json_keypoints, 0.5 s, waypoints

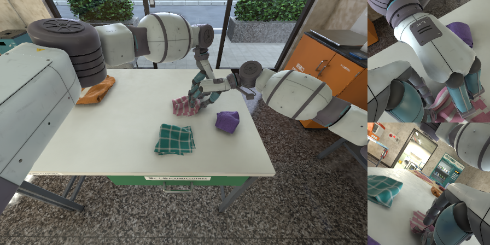R 748 -59 835, 0 47 -88, 0 88 47, 14, tips 21 41 152, 30 76 154, 5 74 154. L 825 -61 835, -12 47 -87, 7 88 47, 12, tips 21 -41 153, 29 -72 155, 6 -75 153. Base. Head 0 48. Camera 245 0 1271, 67 0 -74, 0 -100 0
{"right": {"points": [747.1, -115.2, 940.4, 747.7, -73.6, 826.6, 747.6, -43.8, 842.6], "thumb": [21.2, 40.7, 152.4], "index": [29.7, 75.7, 154.5], "middle": [4.9, 74.0, 153.6]}, "left": {"points": [839.2, -118.2, 940.2, 826.3, -47.1, 843.1, 823.8, -75.5, 827.9], "thumb": [21.3, -40.8, 153.0], "index": [29.4, -72.3, 154.8], "middle": [6.3, -74.8, 153.4]}, "base": [0.0, 0.0, 0.000], "head": [0.003, 0.838]}

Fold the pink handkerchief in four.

{"right": {"points": [746.4, -143.6, 945.5, 747.1, -108.5, 828.3, 746.9, -66.5, 850.5], "thumb": [21.6, 34.3, 153.1], "index": [29.8, 82.0, 154.5], "middle": [6.2, 81.5, 154.4]}, "left": {"points": [840.1, -147.1, 945.6, 827.4, -69.8, 851.7, 824.0, -111.7, 829.6], "thumb": [21.4, -33.8, 153.1], "index": [29.6, -81.9, 154.4], "middle": [6.3, -82.2, 154.3]}, "base": [0.1, 0.1, 0.000]}
